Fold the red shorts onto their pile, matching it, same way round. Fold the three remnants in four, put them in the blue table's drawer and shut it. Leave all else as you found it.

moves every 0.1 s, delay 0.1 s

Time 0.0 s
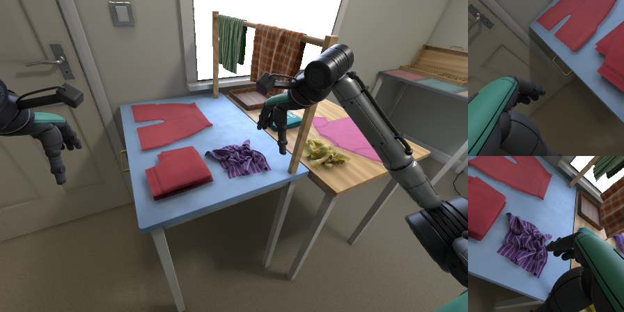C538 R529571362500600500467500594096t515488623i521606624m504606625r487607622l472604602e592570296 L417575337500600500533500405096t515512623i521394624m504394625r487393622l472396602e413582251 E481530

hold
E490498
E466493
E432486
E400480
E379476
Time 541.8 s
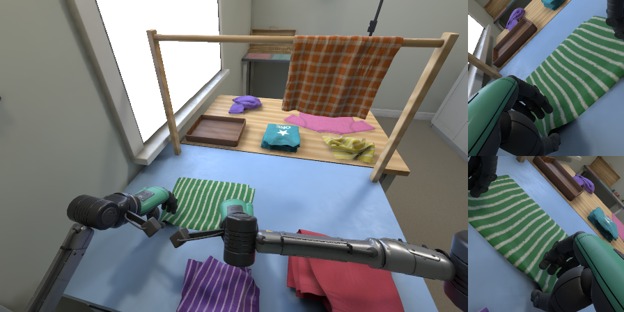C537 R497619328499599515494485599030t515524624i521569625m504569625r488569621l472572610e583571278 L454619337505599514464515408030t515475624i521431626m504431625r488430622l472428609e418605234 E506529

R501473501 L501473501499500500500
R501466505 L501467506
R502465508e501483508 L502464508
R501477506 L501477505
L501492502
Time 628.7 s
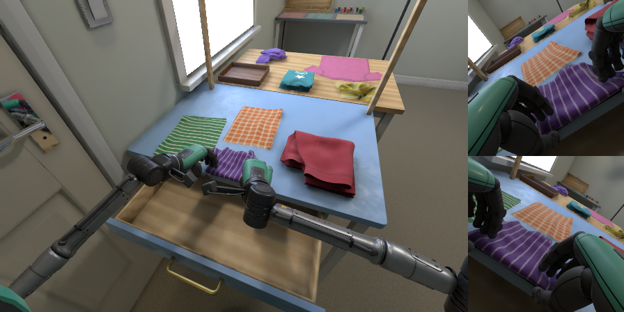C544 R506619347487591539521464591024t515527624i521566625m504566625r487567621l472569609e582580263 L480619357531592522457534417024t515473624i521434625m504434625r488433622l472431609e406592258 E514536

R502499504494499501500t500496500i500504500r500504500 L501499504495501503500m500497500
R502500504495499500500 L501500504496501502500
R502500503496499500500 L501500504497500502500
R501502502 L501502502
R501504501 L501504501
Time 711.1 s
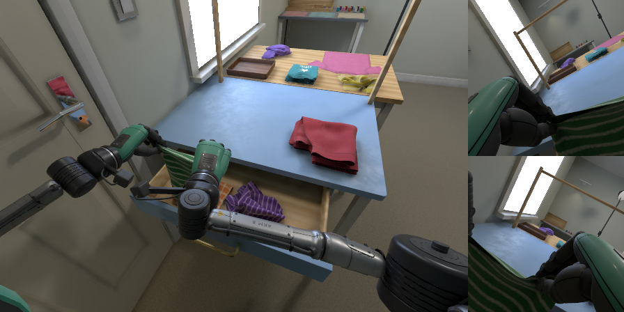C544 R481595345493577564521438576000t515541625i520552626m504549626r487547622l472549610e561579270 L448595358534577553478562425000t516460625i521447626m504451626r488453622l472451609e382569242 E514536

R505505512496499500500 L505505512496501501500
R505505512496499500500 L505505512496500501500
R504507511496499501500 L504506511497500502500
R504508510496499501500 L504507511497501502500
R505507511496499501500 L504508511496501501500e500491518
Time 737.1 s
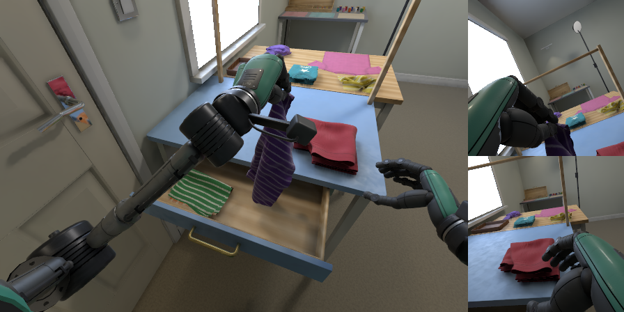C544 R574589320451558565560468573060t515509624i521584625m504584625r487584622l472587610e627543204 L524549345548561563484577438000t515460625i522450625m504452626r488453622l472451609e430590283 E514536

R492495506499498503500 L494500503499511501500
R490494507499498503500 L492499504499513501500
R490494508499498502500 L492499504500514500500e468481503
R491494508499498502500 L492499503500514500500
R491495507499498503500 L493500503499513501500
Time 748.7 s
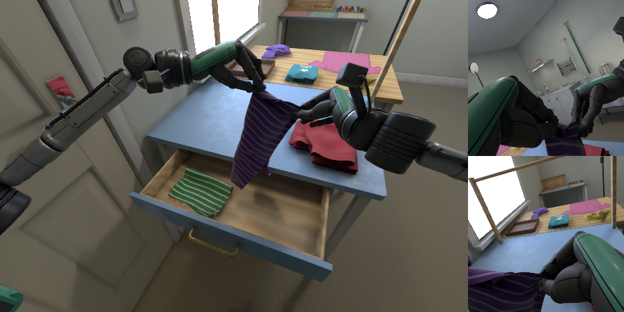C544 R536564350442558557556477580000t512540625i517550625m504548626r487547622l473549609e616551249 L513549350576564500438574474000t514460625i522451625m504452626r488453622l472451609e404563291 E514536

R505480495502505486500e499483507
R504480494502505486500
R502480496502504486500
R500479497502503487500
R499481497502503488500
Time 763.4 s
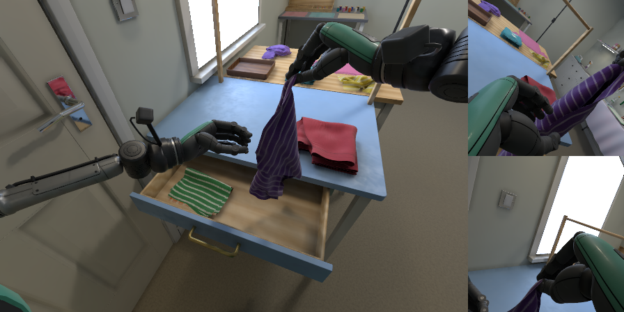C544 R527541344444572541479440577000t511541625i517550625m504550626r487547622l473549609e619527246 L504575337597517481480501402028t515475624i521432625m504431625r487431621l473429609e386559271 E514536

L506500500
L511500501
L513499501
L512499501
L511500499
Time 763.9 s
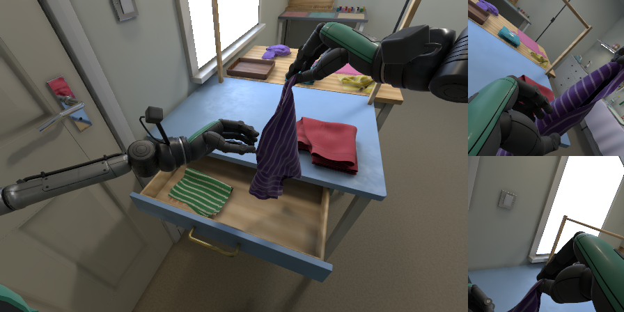C544 R527541344444572541479440577000t511541625i517550625m504550626r487547622l473549609e619527246 L509575337597517480480501402028t515475625i521432625m504431625r487431621l473429609e388559275 E514536

L510500498
L511500497
L511499498
L510499498
L509500497
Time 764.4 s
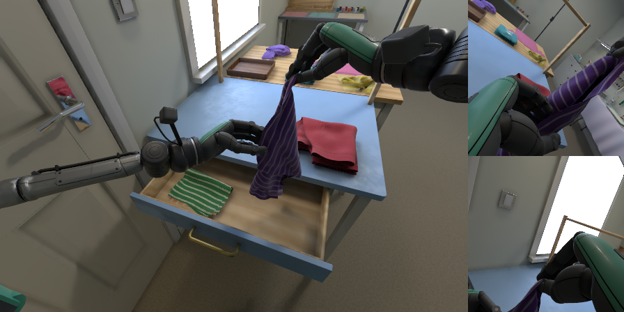C544 R527541344444572541479440577000t511541625i517550625m504550626r487547622l473549609e619527246 L515575336597517481480501402028t515475625i521432625m504431625r487431621l473429609e391557280 E514536

L506500498
hold
hold
hold
hold
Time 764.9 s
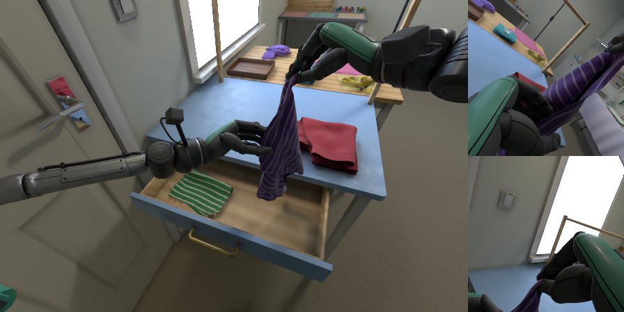C544 R527541344444572541479440577000t511541625i517550625m504550626r487547622l473549609e619527246 L517575336597517480480501402028t515475625i521432625m504431625r487431621l473429609e392555282 E514536

L500500500t500495500i500504500m500503500r500504500l500504500
L500501500t500490500i500510500m500509500r500509500l500509500
Lt500489500i500511500m500511500r500511500l500511500
L500501500t500495499i500502499m500501500r500505500l500505500
L500502499t500499500i500502500m500501500
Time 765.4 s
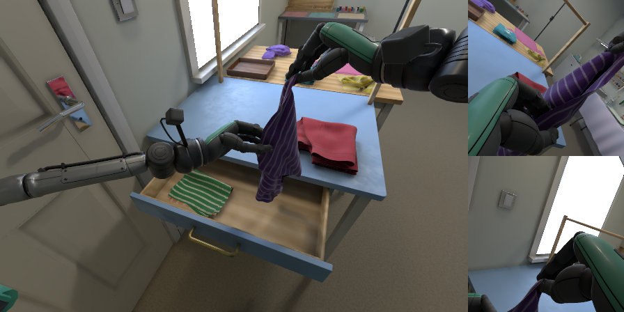C544 R527541344444572541479440577000t511541625i517550625m504550626r487547622l473549609e619527246 L517575336597517481480501402010t515466625i521441626m504440625r487440622l472438609e392556282 E514536

L500503499t500499500i500501500r500503500l500503500
L499505500t501492498i500507499m500504499r500506500l500506500
L499508500t502484494i499510497m500506498
L500510500t502481492i499510496m500506498r500504500
L500511500t501487495
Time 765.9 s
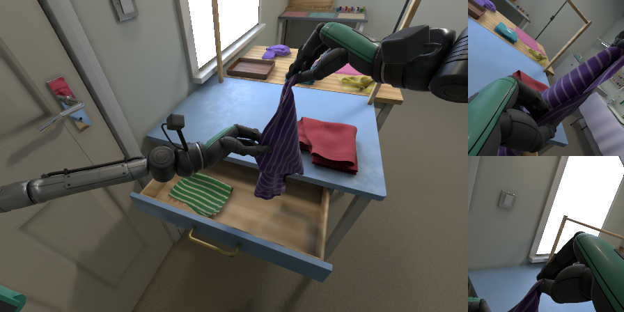C544 R527541344444572541479440577000t511541625i517550625m504550626r487547622l473549609e619527246 L517578336597517481480501402000t516458622i521445624m504443624r487446622l472444609e392558281 E514536

L499510500
L498509501l500501500
L499510501500500500500t501490496i500508497r500501500
L499510500t500493497i500508498
L499507500t499496498i500507498l500501500
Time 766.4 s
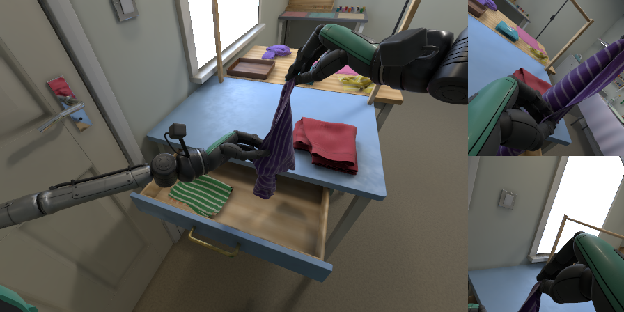C544 R527541344444572541479440577000t511540625i517549625m504550626r487547622l473549609e619527246 L517583336597517481480502402000t517455621i521443625m504445623r487447622l472445609e394565279 E514536

Lt498497499i499507498m500500501
Lt498498500i499506498m500499501
Lt498499500
Lt498499500r500501500
Lt498501500i499505498l500501500
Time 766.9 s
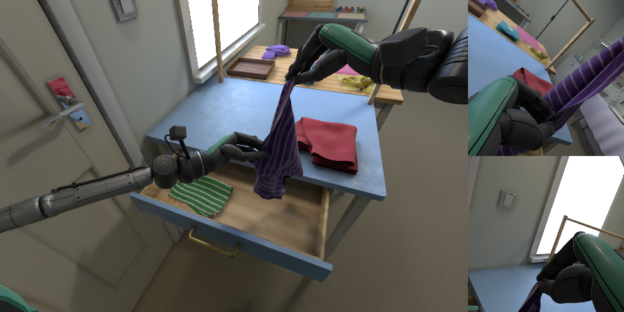C544 R527541344444572541479440577000t511540625i517549625m504550626r487547622l473549609e619527246 L516584336597517481480502402000t518456622i521443626m504444624r487448622l472446609e394566278 E514536

Lt498502501i499504499
hold
Lt499501501i500502500m500499501
Lt499501500
Lt499501500m500500501r500501500
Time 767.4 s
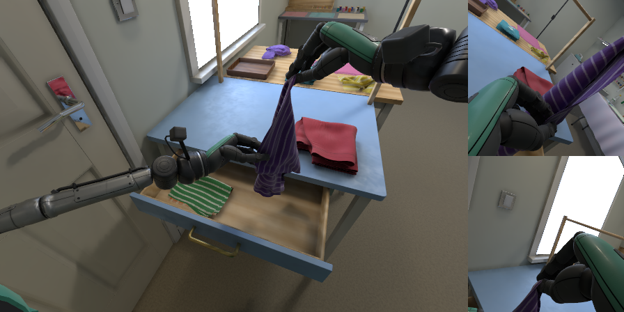C544 R527540344444572541479439577000t511540625i517549625m504550627r487547622l473549609e619527246 L516584336597517481480502402000t516459624i521445625m504444625r487448622l472447609e394566278 E514536

Ll500501500
hold
Lt500501500
hold
hold
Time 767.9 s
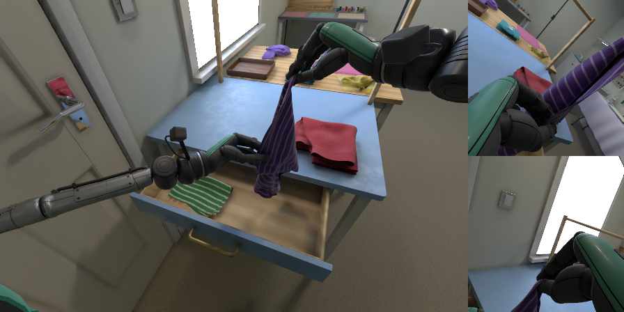C544 R527541344444572541479440577000t511540625i517549625m504550627r487547622l473549609e619527246 L516584336597517481480502402001t515461624i521446625m504444625r487449622l472448609e394566278 E514536

hold
hold
hold
hold
hold
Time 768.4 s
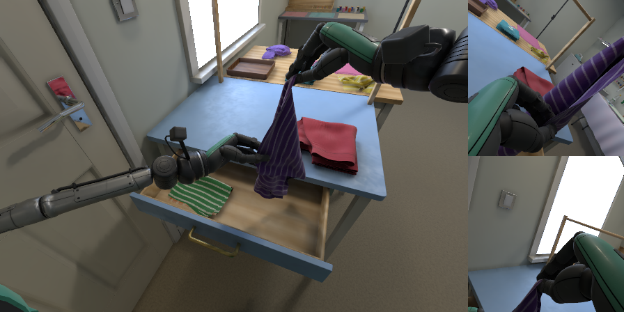C544 R527541344444572541479440577000t511540625i517549625m504550627r487547622l473549609e619527246 L516584336597517481480502402001t515461624i521446625m504444625r487449622l472448609e394566278 E514536

hold
hold
hold
hold
hold
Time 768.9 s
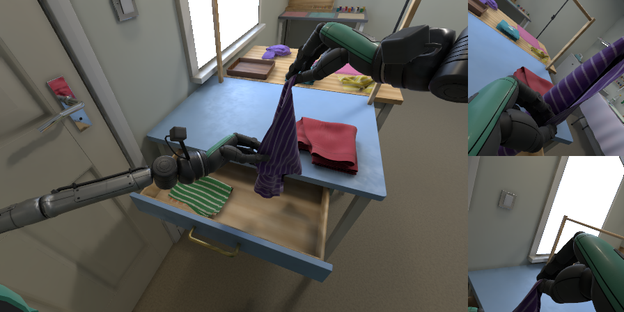C544 R527541344444572541479440577000t511540625i517549625m504550627r487547622l473549609e619527246 L516584336597517481480502402001t515461624i521446625m504444625r487449622l472448609e394566278 E514536

L500499499i500499501
L500497499t500502501i500498501m500499500r500497500l500497500
Lt500504501i500496500m500497500r500493500l500494500
Lt500505501i500495500m500496500r500492500l500491500
L499503501r500492500
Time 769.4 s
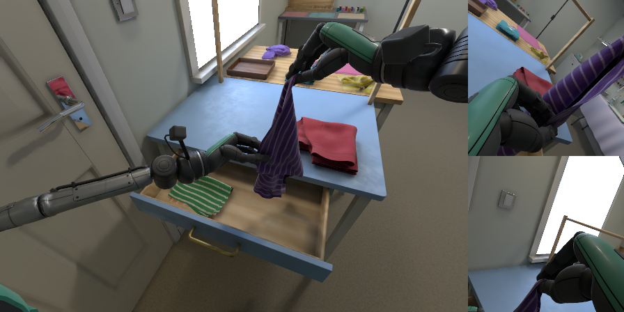C544 R527541344444572541479440577000t511540625i517549625m504550627r487547622l473549609e619527246 L516584336597517481480502402006t515463624i521444625m504442625r487445622l472444609e394566278 E514536

L498506502i500497500l500495500
L499507501
L499506500
L499506501
L499507501
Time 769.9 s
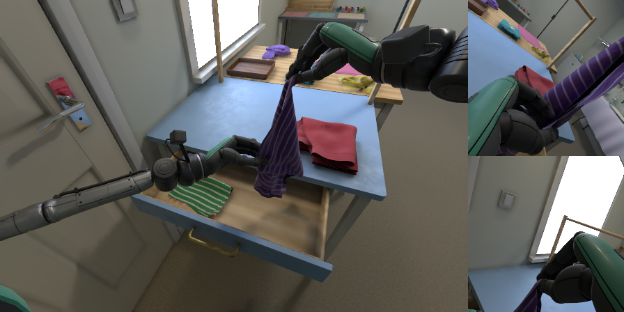C544 R527541344444572541479440577000t511540625i517549625m504550627r487547622l473549609e619527246 L516587337597517480480502402011t515466625i521440625m504440625r487439622l472438609e395569276 E514536

L500507501
L500506500
hold
hold
hold
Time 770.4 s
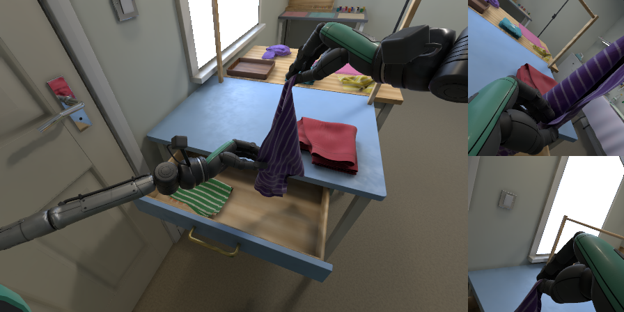C544 R527541344444572541479440577000t511540625i517549625m504550627r487547622l473549609e619527246 L516590337597517481480502402011t515466625i521440625m504440625r487439622l472438609e396573275 E514536

hold
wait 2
L499499500t500497500i500502500m500502500r500502500l500502500
L498499499t500493500i500505500m500505500r500505500l500506500
Lm500505500
Lt500494500i500505500m500505500r500505500l501506500
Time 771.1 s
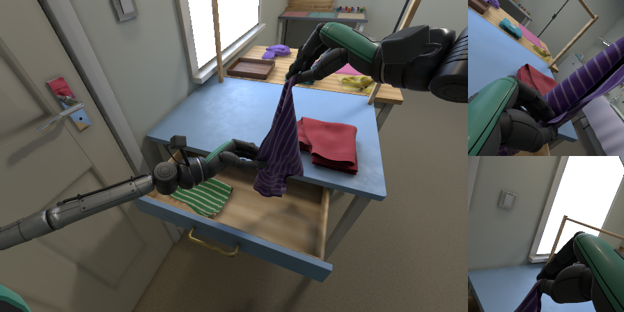C544 R527541344444572541479440577000t511540625i517549625m504550627r487547622l473549609e619527246 L515590337597517481480502402005t515462625i521443626m504443626r487442622l472441609e395573274 E514536

Lt500493500i500505500m500506500r500505500l501506500
Li500505500r500505500l500506500
Lt500494499i500506499m500506499r500505500l500506500
Li500508498m500507499r500505500
Lt501486496m501504498r500505500
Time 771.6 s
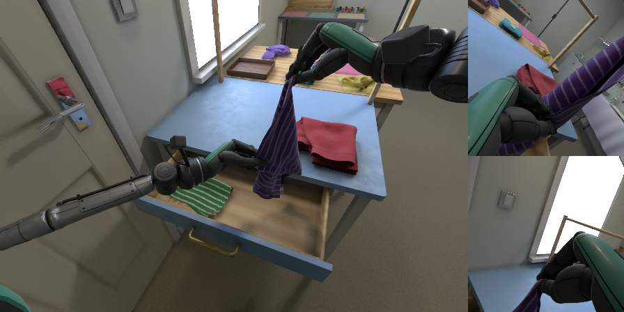C544 R527541344444572541479440577000t511540625i517549625m504550627r487547622l473549609e619527246 L515590337597517481480502402000t515459626i521446626m504448626r487449622l472450610e395573274 E514536

Lt502478493i499510496m501505497
Lt503471489i498513494m501507495
hold
hold
Lm501508496
